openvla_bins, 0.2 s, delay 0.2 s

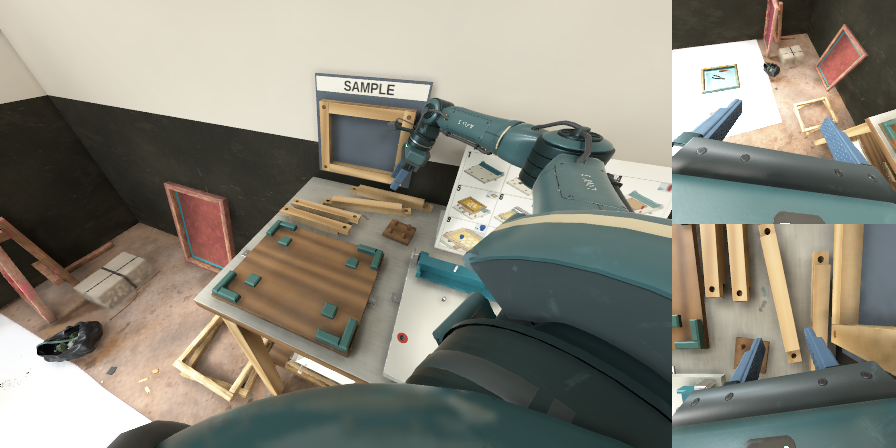R 180 -135 724, -34 65 68, 21 -65 73, 56. L -514 201 47, -54 15 83, 75 -37 55, 110. Base. Head -37 41. Camera 503, 0 -75 -66

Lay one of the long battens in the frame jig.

104 142 149 128 129 127 130 128 128 128 128 128 128 255 128 128 128 128 128
